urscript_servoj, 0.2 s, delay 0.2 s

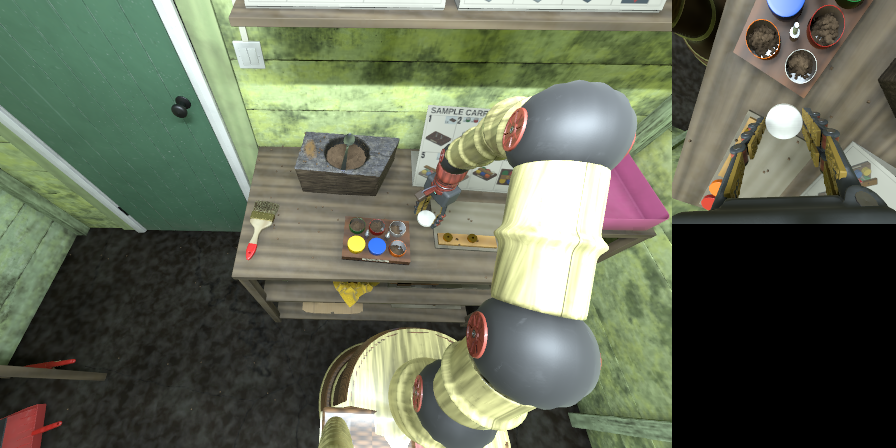R joints 10 15 36 94 -1 34 49, 558 -98 905, 1 -1 -100, 85 52 0, 59. Torso joints 244. Base. Head 2 60. Camera 45 192 1719, 50 2 -86, 3 -100 0
servoj([0.1820, 0.2605, 0.6299, 1.6368, -0.0111, 0.6015, 0.8514])
rq_move(141)
set_torso([0.244])
set_base([0.000, 0.000, 0.0000])
set_head([0.0305, 1.0400])

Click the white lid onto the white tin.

servoj([0.0611, 0.2317, 0.6331, 1.6655, 0.0103, 0.6023, 1.0327])
rq_move(168)
set_base([0.000, 0.000, 0.0002])
